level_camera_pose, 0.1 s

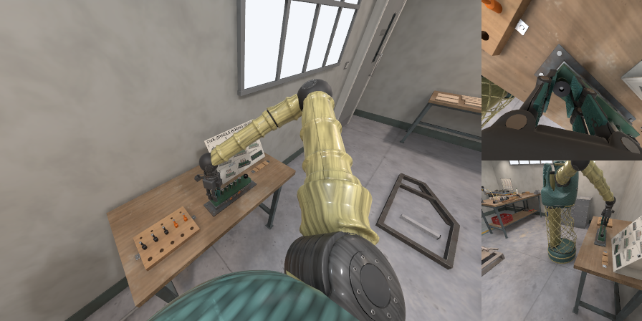R -141 695 538, 0 100 -1, 38 0 93, 27. Base. Camera 1609, 0 64 77, 100 0 0
R465674384500600499538500593027 B500500500

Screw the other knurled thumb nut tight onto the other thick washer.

R465674385500600499544500590000
